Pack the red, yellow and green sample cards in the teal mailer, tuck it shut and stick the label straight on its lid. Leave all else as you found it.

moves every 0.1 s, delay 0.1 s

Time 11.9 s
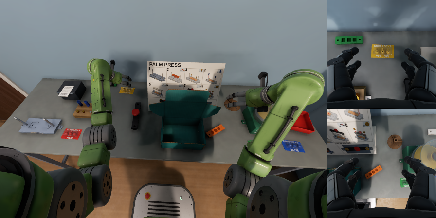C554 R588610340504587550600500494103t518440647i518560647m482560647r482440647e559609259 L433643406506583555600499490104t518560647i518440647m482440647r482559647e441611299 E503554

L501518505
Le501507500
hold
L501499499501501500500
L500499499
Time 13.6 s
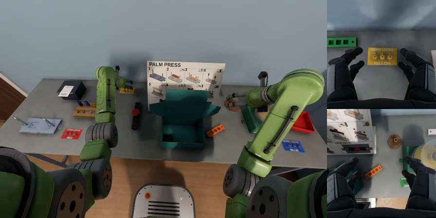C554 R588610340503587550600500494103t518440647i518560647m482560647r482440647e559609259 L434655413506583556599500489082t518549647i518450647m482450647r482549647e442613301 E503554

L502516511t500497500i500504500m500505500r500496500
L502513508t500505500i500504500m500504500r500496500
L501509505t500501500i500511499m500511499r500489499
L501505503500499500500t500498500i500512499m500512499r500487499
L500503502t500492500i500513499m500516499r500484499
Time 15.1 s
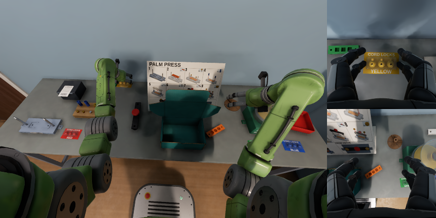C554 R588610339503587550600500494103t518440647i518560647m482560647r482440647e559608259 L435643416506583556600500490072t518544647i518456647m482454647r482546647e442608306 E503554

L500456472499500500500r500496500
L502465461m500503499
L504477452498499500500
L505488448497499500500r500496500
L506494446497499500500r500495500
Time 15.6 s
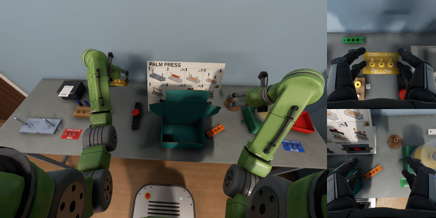C554 R588610340503587550600500494103t518440647i518560647m482560647r482440647e559608259 L436625396505583555600500491072t518544647i518456647m482455646r482546647e443609297 E503554

L506496446497499500500m500504501
L506497446497499500500
L506497446497499500500e506509463
L506496446497499500500m500505500r500495499e506508464
L506496447497499500500e506505464
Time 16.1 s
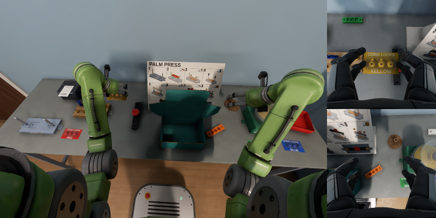C554 R588610340503587550600500494103t518440647i518560647m482560647r482440647e559608259 L439623368503585553600500493072t518544647i518456647m482455647r482545647e446616276 E503554

L505497455497500500500r500495499
L504498465m500506500
L502499480498500499500r500495500
hold
L499501499r500494500
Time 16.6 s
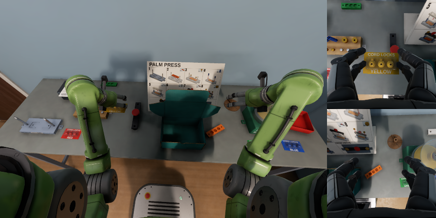C554 R588610340503587550600500494103t518440647i518560647m482560647r482440647e559609259 L441622350503586550600500494072t518544647i518456647m482455647r482545646e448618260 E503554

hold
Lm500506499
hold
Lr500494501
Lm500507500
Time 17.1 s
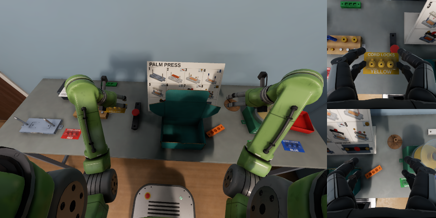C554 R588610340503587550600500494103t518440647i518560647m482560647r482440647e559609259 L441622350503587550600500494072t518544647i518456647m482455646r482545646e448617260 E503554

hold
Lr500493500
hold
L499499498
B497498500
B488493500
L501499498r500492499 B475486501
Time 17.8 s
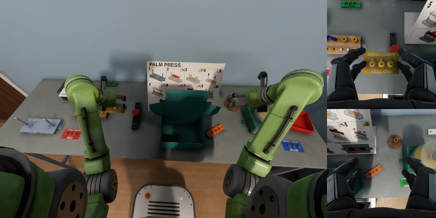C554 R588611340504587550600500494103t518440647i518560647m482560647r482440647e559609259 L441622349503587550600500494072t518544647i518456647m482455646r482545647e448617260 E503554

B464479502
B455474502
B450471502
B450471502
Lm500508500 B454473502
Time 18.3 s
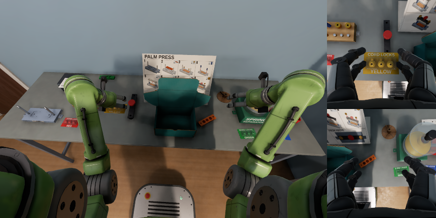C554 R588610339504587550600500494103t518440647i518560647m482560647r482440647e559609259 L441622349503587550600500494072t518544647i518456647m482455647r482544646e448617260 E503554

B460477502
Lr500492500 B470483502
B482490501
hold
hold
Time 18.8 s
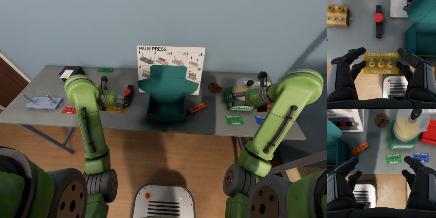C554 R588610341503586550600500494103t518440647i518560647m482560647r482440647e558609261 L441622350503586550600500494072t518544647i518456647m482455647r482544647e447618262 E503554

hold
hold
Lm500509500
hold
hold
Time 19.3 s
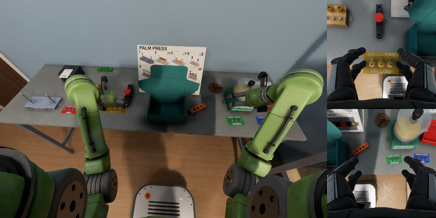C554 R588611340504587550600500494103t518440647i518560647m482560647r482440647e559609258 L441622349503587550600500494072t518544647i518456647m482455647r482544647e448617259 E503554

hold
hold
hold
Lm500509499
hold
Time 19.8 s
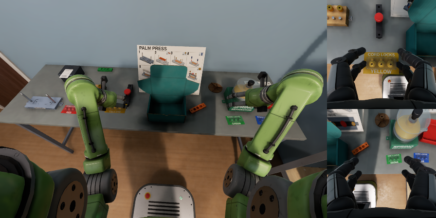C554 R588611340503587550600500494103t518440647i518560647m482560647r482440647e559609259 L441622350503587550600500494072t518544647i518456647m482455647r482545647e448617260 E503554

R506504500500499500500 L506500500r500491499
R515514503500498500500 L517501503501500500500
R525524507499497500500 L530503507
R534532509499496500500 L540504510501500500500
R536537509499496500500 L546504511502501500500
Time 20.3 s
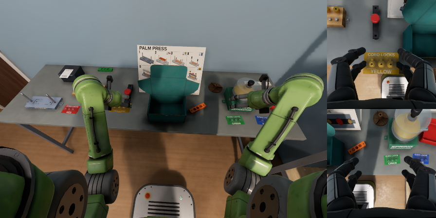C554 R594616342502587549600500497103t518440647i518560647m482560647r482440647e562611261 L448623351503586550600500494072t518544647i518456647m482456646r482545646e450618261 E503554

R533540509500496500500 L547504510
R524543508500497500500e506509502 L547504510502501499500e511504511
R514546507e501504498 L547505510e513504513
R505544506 L546504511502500499500r500491500
R501539504 L546504511502500500500
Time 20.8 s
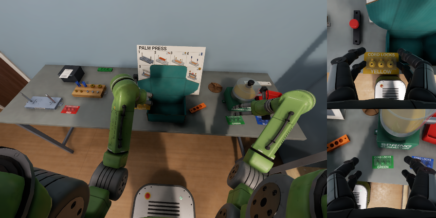C554 R609639347497588547600501503103t518440647i518560647m482560647r482440647e566617262 L474626357504585552600500493072t518544647i518456647m482456646r482545646e455619265 E503554

R499527502501500499500 L546504510502501500500
R499511501 L546504510502501499500m500509500
L541504510502501499500
L533503508502501499500r500490500
L521501504
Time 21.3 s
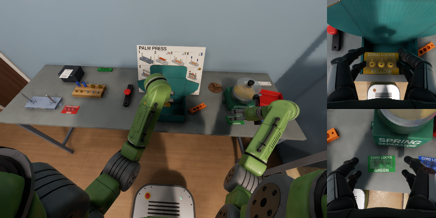C554 R609651348498588548600500503103t518440647i518560647m482560647r482440647e565621261 L499629363504584555600501493072t518544647i518456647m482456647r482545647e465618272 E503554

L508500501
hold
hold
R499499499
hold
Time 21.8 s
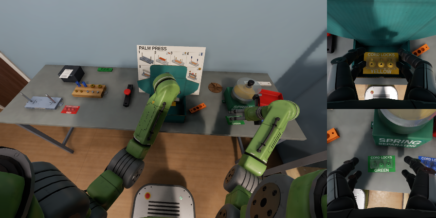C554 R609651348498588548600500503103t518440647i518560647m482560647r482440647e565621261 L505629365504583556600500492072t518544647i518456647m482455647r482544647e467617274 E503554

hold
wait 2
R499501500t500506500i500495500m500495500r500505500 L498511503r500490499
R499505502t500511500i500490500m500490500r500510500 L499524508500501500500
R499511505t500511500i500489500m500489500r500511500 L499533510
R499515507t500508500i500489500m500489500r500511500 L499536511m500510499
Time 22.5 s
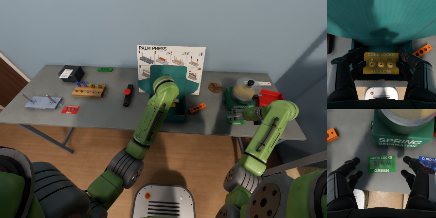C554 R609652349498588548600500503094t518446647i518555647m482555647r482444647e565621261 L505634367505583556600500491072t518544647i518456647m482455647r482544647e467619274 E503554

R498517509i500496500m500496500r500504500 L499536511501501500500r500491499
R498517509500500499500t500503500i500496500m500496500r500504500 L500534510
R499514507t500495500i500496500m500496500r500504500 L500529507
R499509504t500501500i500489499m500489499r500511499 L499523504
R499506502i500499500m500501500r500499500 L499518502
